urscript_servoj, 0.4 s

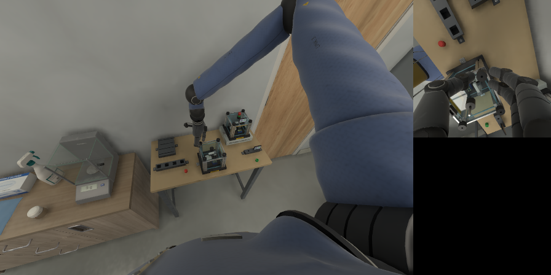R joints 111 21 -137 111 -49 1 -157, 705 -125 169, 6 -4 -100, 87 -49 7, 28, tips 0 -26 177, 15 24 178, -15 25 178. Torso joints 893. Base. Head -14 48. Camera 135 -25 857, 64 -16 -75, -25 -97 0
servoj([1.9324, 0.3711, -2.3862, 1.9430, -0.8607, 0.0232, -2.7374])
rq_move(208)
set_thumb([0.000, -0.026, 0.177])
set_index([0.015, 0.024, 0.178])
set_middle([-0.015, 0.025, 0.178])
set_torso([0.893])
set_base([0.000, 0.000, 0.0000])
set_head([-0.2502, 0.8378])

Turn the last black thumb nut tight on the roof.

servoj([1.9025, 0.3912, -2.3467, 1.9414, -0.8997, 0.0061, -2.7326])
rq_move(247)
set_thumb([0.000, -0.009, 0.171])
set_index([0.015, 0.011, 0.174])
set_middle([-0.015, 0.011, 0.175])
set_base([0.000, 0.000, 0.0001])
set_head([-0.2492, 0.8377])
